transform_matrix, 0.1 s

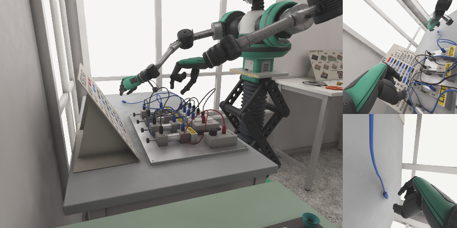R 690 -222 57, 29 -71 -65, 93 36 1, 14, tips 15 26 124, 15 68 125, 6 43 74, -10 41 66, -21 39 60. L 560 344 195, 41 -8 -91, -71 60 -37, 14, tips 15 -26 124, 15 -68 125, 7 -43 74, -10 -40 66, -22 -39 60. Base. Camera 825 1113 365, -28 -91 -31, -95 30 0
right matrix: -0.225 0.931 0.286 0.690 0.607 0.364 -0.707 -0.222 -0.762 0.014 -0.647 0.057; gripper: 0.014; thumb: 0.015 0.026 0.124; index: 0.015 0.068 0.125; middle: 0.006 0.043 0.074; ring: -0.010 0.041 0.066; little: -0.021 0.039 0.060
left matrix: -0.569 -0.712 0.413 0.560 -0.800 0.595 -0.076 0.344 -0.191 -0.373 -0.908 0.195; gripper: 0.014; thumb: 0.015 -0.026 0.124; index: 0.015 -0.068 0.125; middle: 0.007 -0.043 0.074; ring: -0.010 -0.040 0.066; little: -0.022 -0.039 0.060
base: 0.000 0.000 0.000

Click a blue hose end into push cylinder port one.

right matrix: -0.226 0.931 0.286 0.690 0.607 0.364 -0.707 -0.222 -0.762 0.014 -0.647 0.052; thumb: 0.015 0.025 0.124; index: 0.015 0.068 0.126; middle: 0.006 0.044 0.073; ring: -0.010 0.041 0.065
left matrix: -0.569 -0.712 0.412 0.560 -0.800 0.595 -0.076 0.344 -0.191 -0.373 -0.908 0.195; index: 0.015 -0.068 0.126; little: -0.021 -0.039 0.060
